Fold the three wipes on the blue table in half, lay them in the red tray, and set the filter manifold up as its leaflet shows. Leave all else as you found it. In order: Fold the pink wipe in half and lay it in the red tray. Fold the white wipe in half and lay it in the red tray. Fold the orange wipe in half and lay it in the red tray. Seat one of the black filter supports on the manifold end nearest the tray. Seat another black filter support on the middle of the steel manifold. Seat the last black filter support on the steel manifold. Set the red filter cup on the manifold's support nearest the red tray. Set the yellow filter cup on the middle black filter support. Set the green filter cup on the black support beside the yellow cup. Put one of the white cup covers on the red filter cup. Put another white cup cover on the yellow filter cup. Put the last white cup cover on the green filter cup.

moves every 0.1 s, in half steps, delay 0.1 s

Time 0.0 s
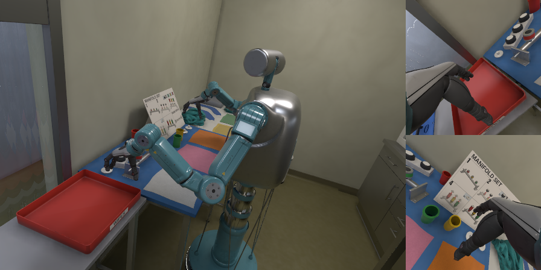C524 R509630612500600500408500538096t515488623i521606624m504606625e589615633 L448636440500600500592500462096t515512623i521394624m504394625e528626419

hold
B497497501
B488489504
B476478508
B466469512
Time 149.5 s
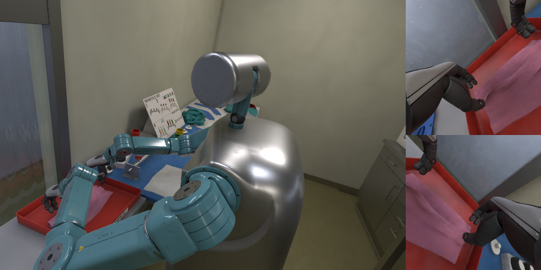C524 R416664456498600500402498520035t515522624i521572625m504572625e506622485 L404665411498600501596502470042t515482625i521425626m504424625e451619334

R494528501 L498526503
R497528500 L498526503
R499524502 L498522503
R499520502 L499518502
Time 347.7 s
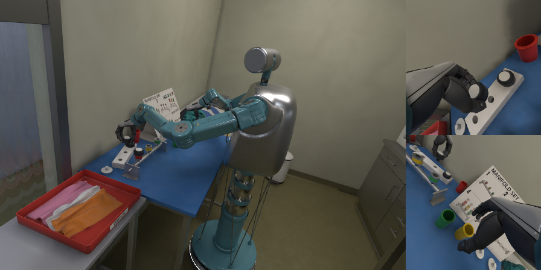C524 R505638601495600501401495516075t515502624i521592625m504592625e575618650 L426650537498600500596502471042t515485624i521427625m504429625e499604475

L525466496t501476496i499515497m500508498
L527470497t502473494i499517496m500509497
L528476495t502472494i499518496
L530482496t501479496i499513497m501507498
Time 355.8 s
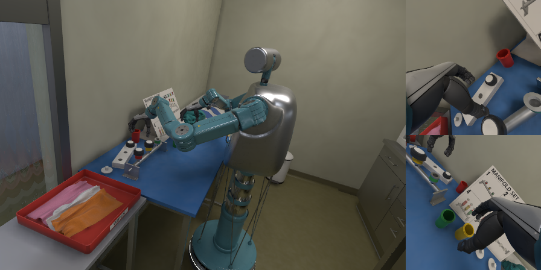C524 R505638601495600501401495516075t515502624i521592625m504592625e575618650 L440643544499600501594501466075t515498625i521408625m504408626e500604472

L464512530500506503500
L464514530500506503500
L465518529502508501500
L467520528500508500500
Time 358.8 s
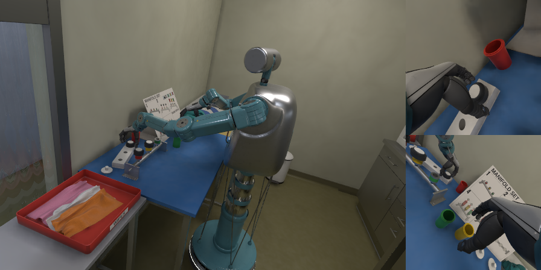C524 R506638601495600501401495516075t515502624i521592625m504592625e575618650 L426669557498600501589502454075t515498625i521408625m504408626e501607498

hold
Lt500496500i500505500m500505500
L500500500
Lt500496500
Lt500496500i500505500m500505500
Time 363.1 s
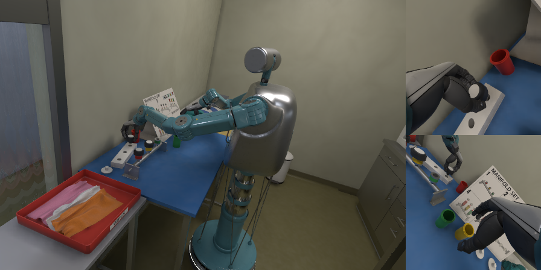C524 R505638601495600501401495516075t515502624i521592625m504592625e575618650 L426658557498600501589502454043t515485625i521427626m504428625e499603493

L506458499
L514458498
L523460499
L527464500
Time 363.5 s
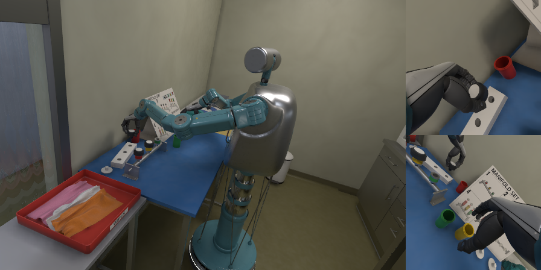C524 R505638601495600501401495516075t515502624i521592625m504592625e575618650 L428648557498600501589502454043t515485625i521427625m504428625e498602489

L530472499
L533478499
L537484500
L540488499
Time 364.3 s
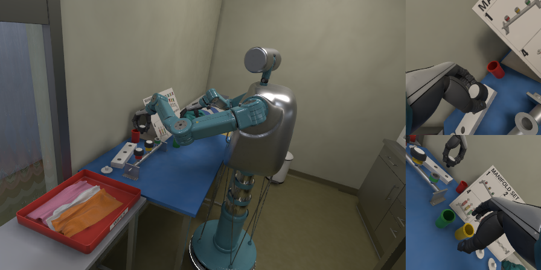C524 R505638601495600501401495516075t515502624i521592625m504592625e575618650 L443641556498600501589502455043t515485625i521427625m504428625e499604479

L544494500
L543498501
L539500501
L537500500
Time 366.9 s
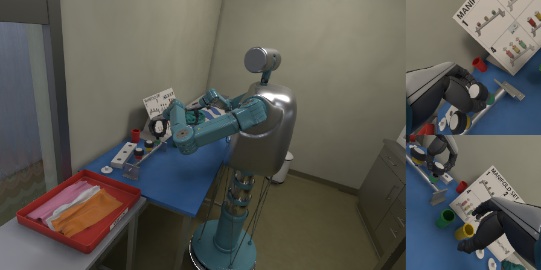C524 R505638601495600501401495516075t515502624i521592625m504592625e575618650 L464646556498600501589502454043t515485625i521427625m504428625e503611474

L500512500
L500510500
L500510500
L500510500
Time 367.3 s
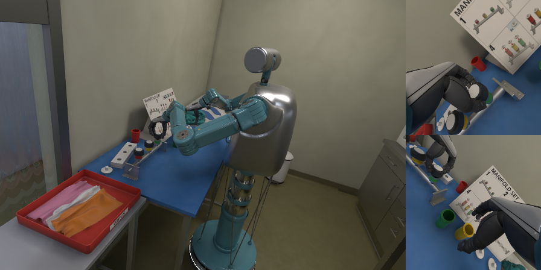C524 R505638601495600501401495516075t515502624i521592625m504592625e575618650 L464649556498600501589502454043t516485625i521427625m504428625e504612474

L500510500
L500510500
L500508500
L500506500
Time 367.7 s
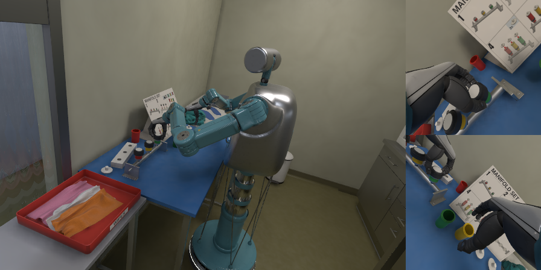C524 R505638601495600501401495516075t515502624i521592625m504592625e575618650 L464651556498600501589502454043t516485625i521427625m504428625e504613474

L500504500
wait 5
L500502500t500490499i499506499m500503499
Lt500499500i500501500m500501500
Lt500501500i500499500m500499500
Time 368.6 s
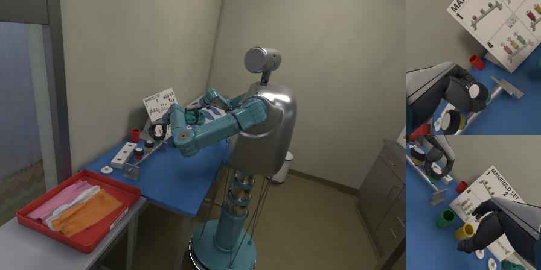C524 R506638601495600501401495516075t515502624i521592625m504592625e575618650 L464652556498600501589502454045t516487625i521426626m504427626e505613474

Lt500501500i500498500m500498500
Lt500502500i500498500m500497500
Lt500502500i500497500m500497500
Lt500507500i500491500m500490500
Lt500509500i500487500m500487500
Lt500506500i500490500
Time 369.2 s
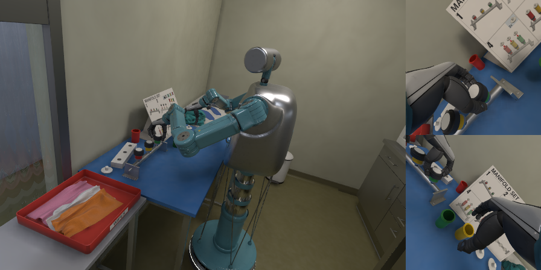C524 R506638601495600501401495516075t515502624i521592625m504592625e575618650 L464652556498600501589502454057t516491625i521419626m504420626e505613474

hold
hold
Lt500499500
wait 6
L500490500e494490498
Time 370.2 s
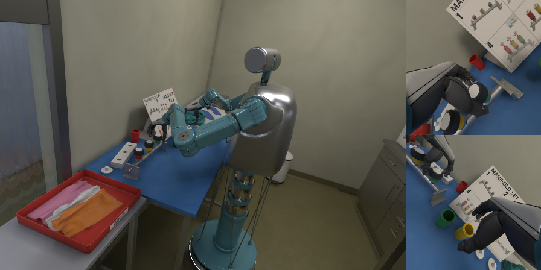C524 R506638601495600501401495516075t515502624i521592625m504592625e575618650 L464652556498600501589502454068t515495625i521412626m504412626e505613474

L500480500
L500474500
L502474501
L496472502
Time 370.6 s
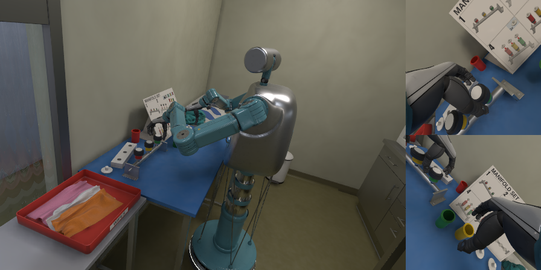C524 R506638601495600501401495516075t515502624i521592625m504592625e575618650 L464648556498600501589502454068t515495625i521412626m504412626e503610474

L491472506502500501500
L481474513502502504500
L472476519
L468484521502504504500
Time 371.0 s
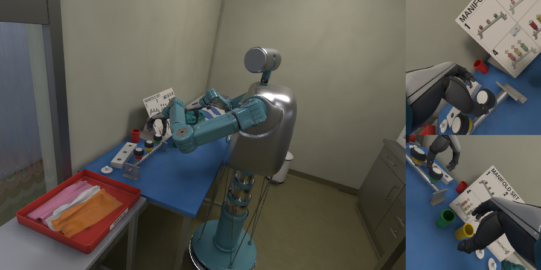C524 R506638601495600501401495516075t515502624i521592625m504592625e575618650 L461642558497600502589504454068t515495625i521412626m504412626e501608476

L467494523503504507500
L465498524504504508500
L465500529504506508500
L462500529506506509500
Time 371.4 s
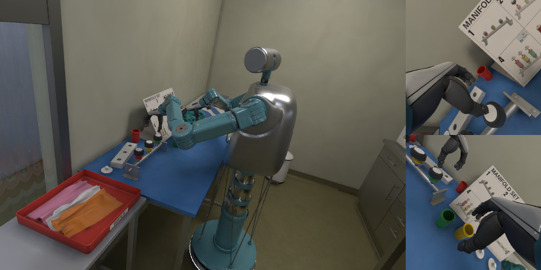C524 R506638601495600501401495516075t515502624i521592625m504592625e575618650 L452641564492600505587509451068t515495625i521412626m504412626e500607481

L462500529506506509500
L461500531504504508500
L461500531504506508500
L461502531506506509500
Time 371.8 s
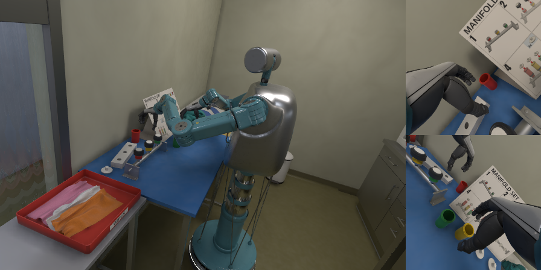C524 R506638601495600501401495516075t515502624i521592625m504592625e575618650 L445641570487599508584515448068t515495625i521412626m504412626e500606487

L462502529506504509500
L464506530504504508500e497488532
L464510530505504506500
L465516529505504506500
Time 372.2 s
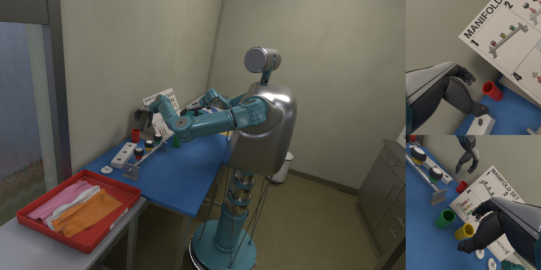C524 R506638601495600501401495516075t515502624i521592625m504592625e575618650 L437642577482598512581521446068t515495625i521412626m504412626e499604494

L467520528505504506500
L471522523504504505500
L477524518504504505500
L482526514
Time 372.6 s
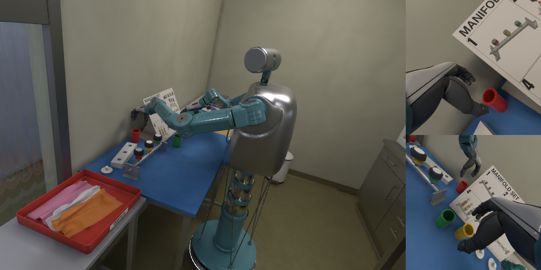C524 R506638601495600501401495516075t515502624i521592625m504592625e575618650 L430646582479597515579526444068t515495625i521412626m504412626e500604501

L487526511500502503500
L490526507
L492528504
L495526504
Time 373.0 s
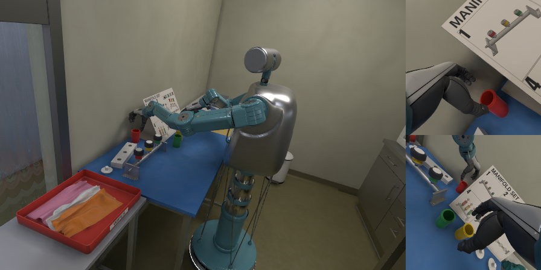C524 R506638601495600501401495516075t515502624i521592625m504592625e575618650 L427651584478596516578527443068t515495625i521412626m504412626e502604506

L496522502
L499514502
hold
hold
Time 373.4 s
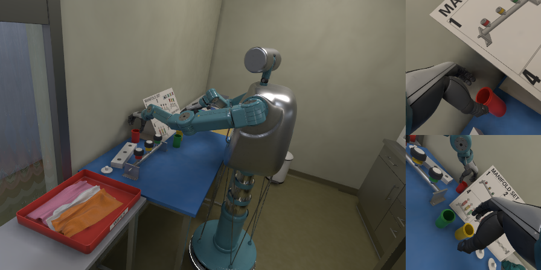C524 R506638601495600501401495516075t515502624i521592625m504592625e575618650 L427655585478596516578527443068t515495625i521412626m504412626e503604508

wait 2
L499504502
L500508503
L500512503
L500514503
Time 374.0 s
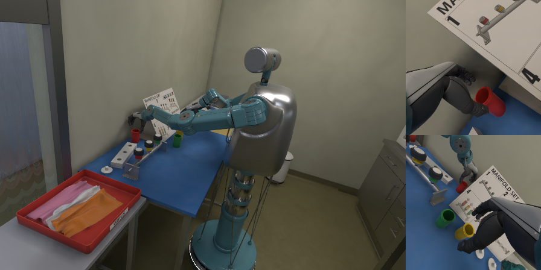C524 R506638601495600501401495516075t515502624i521592625m504592625e575618650 L427656585478596516578527443068t515495625i521412626m504412626e503604510

L500516503
L502518501
L500520500
L500520500
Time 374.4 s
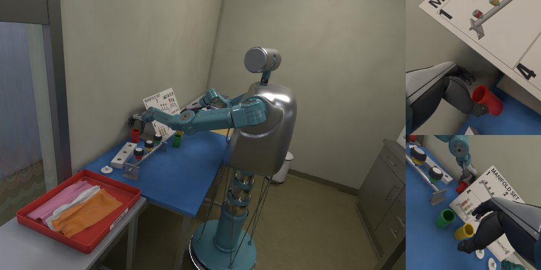C524 R506638601495600501401495516075t515502624i521592625m504592625e575618650 L427660585478596516578527443068t515495625i521412626m504412626e504605512

L500518500
L500518500
L500518500
L500516500
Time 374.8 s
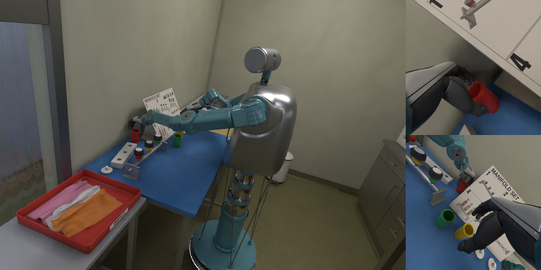C524 R506638601495600501401495516075t515502624i521592625m504592625e575618650 L427664585478596516578527443068t515495625i521412626m504412626e506605515

L500514500
L500510500
L499506502
hold
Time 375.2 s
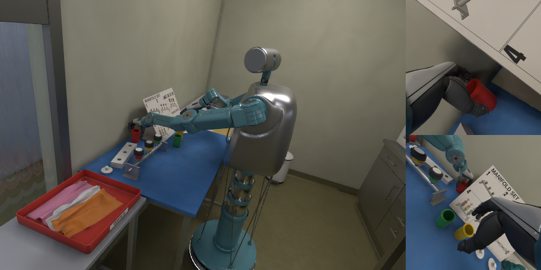C524 R505638601495600501401495516075t515502624i521592625m504592625e575618650 L427666585478596516578527443068t515495625i521412626m504412626e507605517

hold
hold
Lt500499500i500502500m500503500
Lt500496500i500504500m500505500
Lm500505500
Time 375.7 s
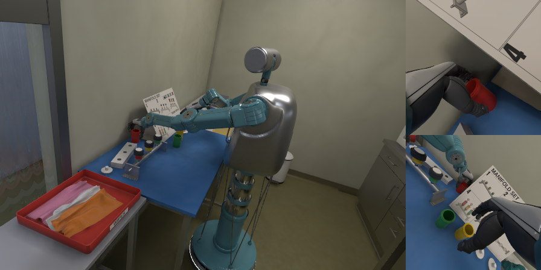C524 R506638601495600501401495516075t515502624i521592625m504592625e575618650 L427666585478596516578527443065t516494625i521414626m504414626e507604518

Li500504500m500505500
Lt500497500i500504500m500505500
Lt500497500i500504500m500505500
Lt500496500i500505500m500505500
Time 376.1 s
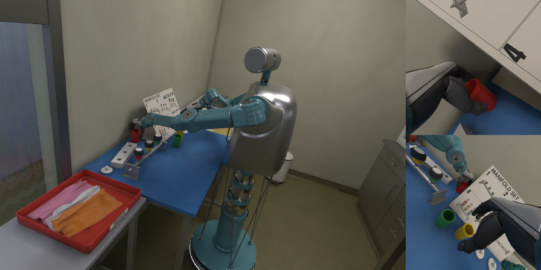C524 R506638601495600501401495516075t515502624i521592625m504592625e575618650 L427666585478596516578527443056t516490625i521418626m504420626e507604518

Lt499496500i500505500m500506500
Lt499496500i500505500m500506500
Lt500496500i500506500m500506500
Lt500501500i500506500m500503500
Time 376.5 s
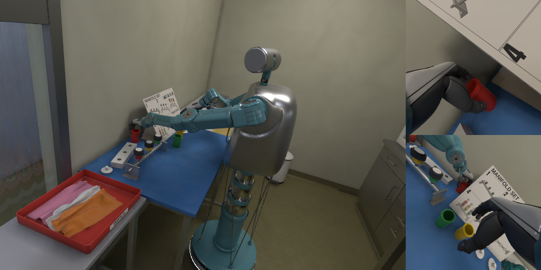C524 R506638601495600501401495516075t515502624i521592625m504592625e575618650 L427666585478596516578527443047t515487625i521424626m504426626e507604518

Lt500496499i500502499
Lt501488499i500505499m500503499
Lt501479497i500509498m500505498
Lt501479497i500511498m500506498
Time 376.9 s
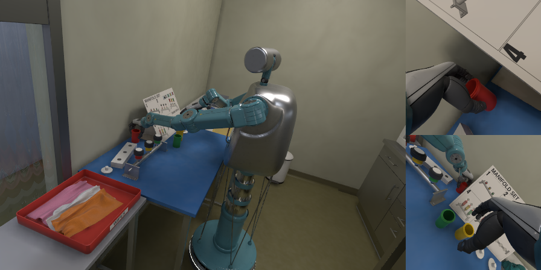C524 R505638601495600501401495516075t515502624i521592625m504592625e575618650 L427666585478596516578527443043t515485625i521426625m504428626e507604518

Lt501479496i500514497m500509497
hold
hold
Lt502479496m501508498
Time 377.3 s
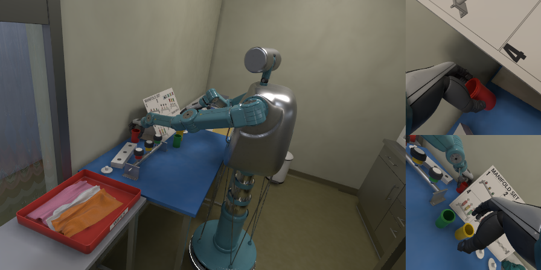C524 R506638601495600501401495516075t515502624i521592625m504592625e575618650 L427666585478596516578527443042t515484624i522427625m503429625e507604518

hold
hold
hold
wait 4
L500490500
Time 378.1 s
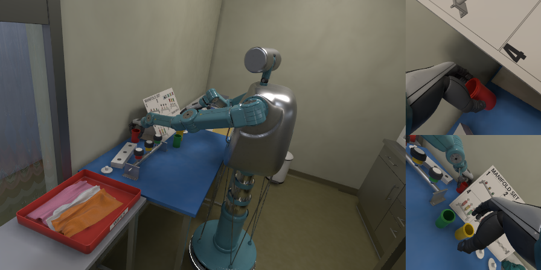C524 R506638601495600501401495516075t515502624i521592625m504592625e575618650 L427666585478596516578527443042t515484624i522427625m504428625e507604518

L500480500
L501472498
L501470498e483496468
L500466497
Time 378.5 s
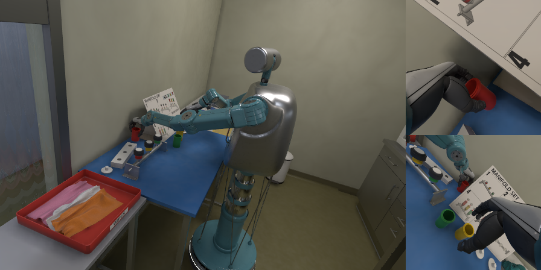C524 R506638601495600501401495516075t515502624i521592625m504592625e575618650 L427661585478596516578527443042t515485624i522427625m504429625e505605512

L501462496
L506460492
L507458487
L508458486500498500500
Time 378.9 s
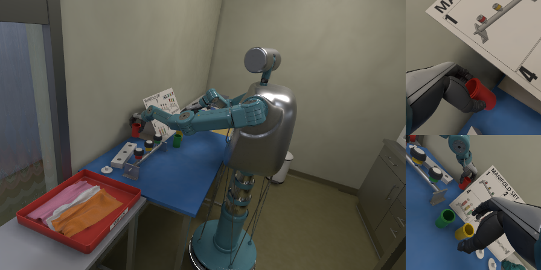C524 R505638601495600501401495516075t515502624i521592625m504592625e575618650 L428654584478596516578527443042t515485624i522427625m504429625e501604505

L508458481
L509458474501496498500
L510458468500494497500
L512460462498494499500
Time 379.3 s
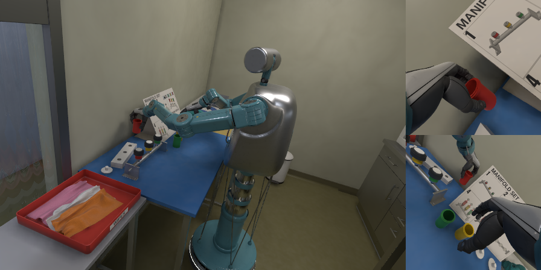C524 R505638601495600501401495516075t515502624i521592625m504592625e575618650 L429645580478596516579527445042t515485624i522427625m504429625e499603496

L511462457498494499500
L511466454
L512472452500494497500
L510476451500494497500e496492450
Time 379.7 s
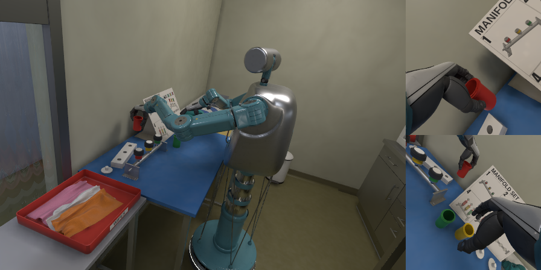C524 R505638601495600501401495516075t515502624i521592625m504592625e575618650 L432638570478596514581526448042t515485624i522427625m504429625e498603486

L508478447498494499500e497490449
L508480444498494499500
L507482441500494497500
L506482440500494497500
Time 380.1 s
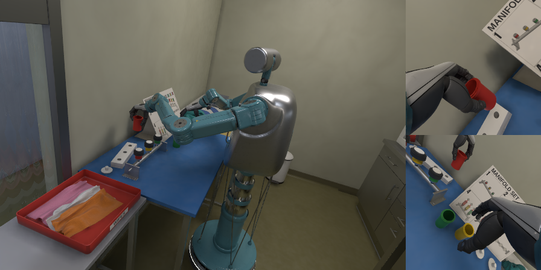C524 R505638601495600501401495516075t515502624i521592625m504592625e575618650 L434633559478597513584525452042t515485624i522427625m504429625e498602475

L507484439498494499500
L510488438498492499500
L510490438498492499500
L509494440500494497500
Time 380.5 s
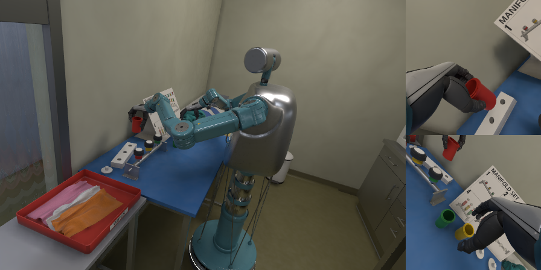C524 R505638601495600501401495516075t515502624i521592625m504592625e575618650 L436630544478597511587524457042t515485624i522427625m504429625e501601464

L509496443500494497500
L513498443498494499500
L515500444498494499500e518488451
L515500444501494498500
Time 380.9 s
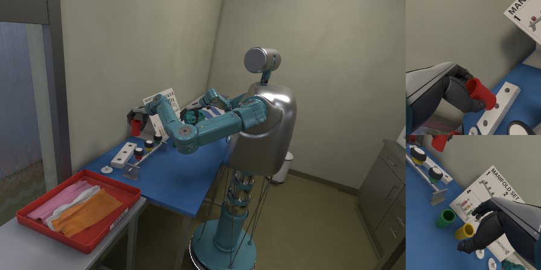C524 R505638601495600501401495516075t515502624i521592625m504592625e575618650 L438629534479597509589523460042t515485624i522427625m504429625e504599454

L514500446501494498500
L514500449498494499500
L516500453498494499500
L517500456498494499500
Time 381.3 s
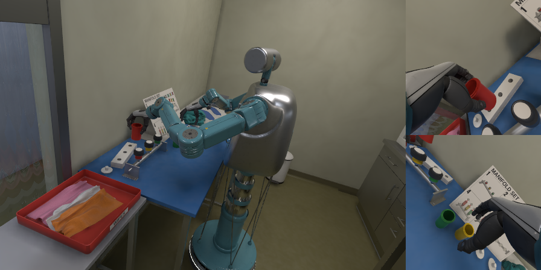C524 R505638601495600501401495516075t515502624i521592625m504592625e575618650 L441629522479597508591523464042t515485624i522427625m504429625e509597444

L516500460500494497500t503479496i498513498
L516500464
L515500469498496499500
L514504473
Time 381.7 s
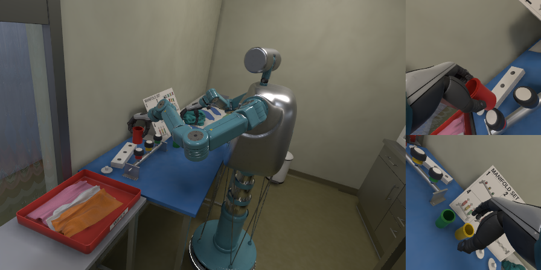C524 R505638601495600501401495516075t515502624i521592625m504592625e575618650 L444629514480598507592521467042t516485625i520427625m504429625e513595438

L515512476
L514514480
L510514483
L506510492
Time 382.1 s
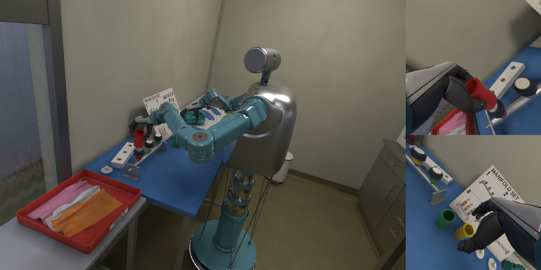C524 R506638601495600501401495516075t515502624i521592625m504592625e575618650 L448632509480598507592521468042t517485625i520427625m504429625e516594434

Lt500478496
hold
hold
hold
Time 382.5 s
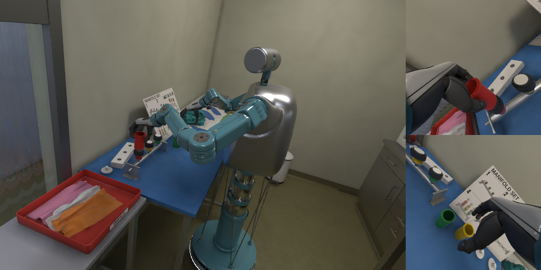C524 R505638601495600501401495516075t515502624i521592625m504592625e575618650 L448633509480598507592521468042t516485625i520427625m504429625e517594434

L500502500
hold
L500504500
L499504502
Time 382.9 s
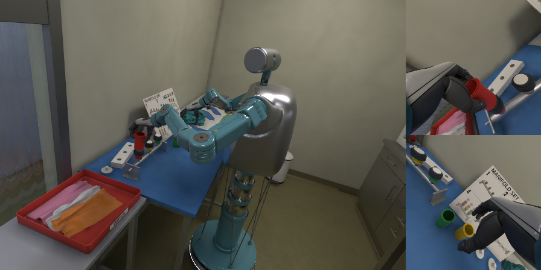C524 R505638601495600501401495516075t515502624i521592625m504592625e575618650 L448633509480598507592521468042t516485625i520427625m504429625e517594434

L499506502
L500506500t500478495
L500506500
L500504500500500503500
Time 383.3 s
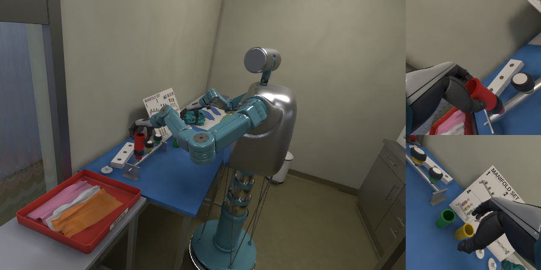C524 R505638601495600501401495516075t515502624i521592625m504592625e575618650 L448634509480598507592521468042t515485624i520427625m504429625e517595434

L500506500
L500506500500500500500
L500508500
L500506500
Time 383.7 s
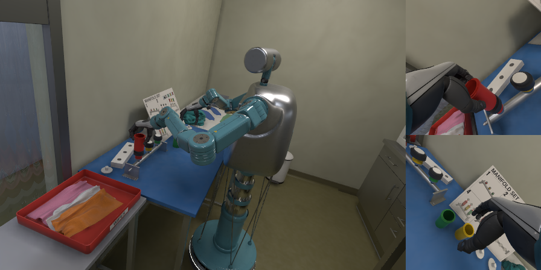C524 R505638601495600501401495516075t515502624i521592625m504592625e575618650 L448636509479598507592522468042t515485624i520427625m504429625e517595434

L500506500
L500506500
L500508500
L500506500
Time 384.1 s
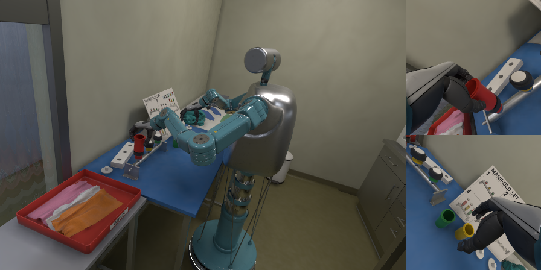C524 R505638601495600501401495516075t515502624i521592625m504592625e575618650 L448637509479598507592522468042t515485624i520427625m504429625e517596434

L500504500
L500504500
L500504500
L500504500t500479496i500512497
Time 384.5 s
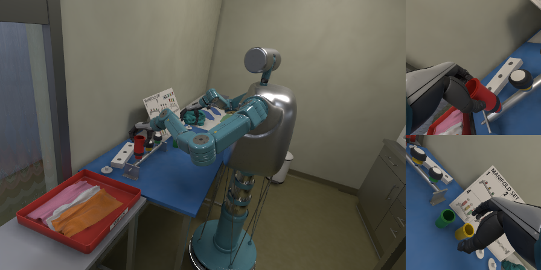C524 R506638601495600501401495516075t515502624i521592625m504592625e575618650 L448638509479598507592522468042t515485624i520427625m504429625e517596434

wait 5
Lt500489499i500506499m500504499
Lt501500500i500501500m500501500
Lt500501500i500499500m500499500
Lt500501500i500498500m500498500
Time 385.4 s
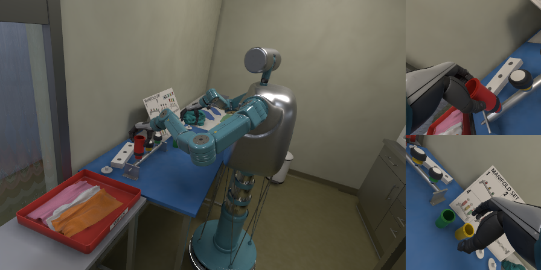C524 R506638601495600501401495516075t515502624i521592625m504592625e575618650 L448638509479598507592522468045t515487624i521426625m504428625e517596434

Lt500501500i500498500m500497500
Lt500502500i500497500m500497500
Lt500508500i500492500m500489500
Lt500511500i500487500m500485500
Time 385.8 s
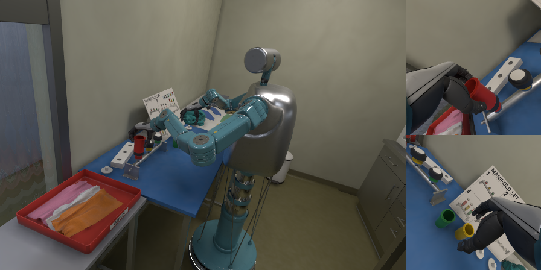C524 R506638601495600501401495516075t515502624i521592625m504592625e575618650 L448638509480598507592522468052t515489624i521422625m504423626e517596434

Lt500507500
Li500493500
hold
hold
hold
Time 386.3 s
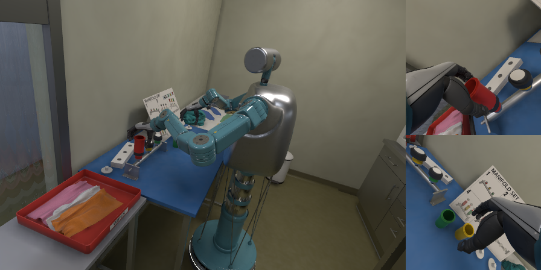C524 R506638601495600501401495516075t515502624i521592625m504592625e575618650 L448638509479598507592522468071t515496624i521411625m504411625e517596434

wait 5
L500492500
L500482500
L500474500
L500470500
L500466500
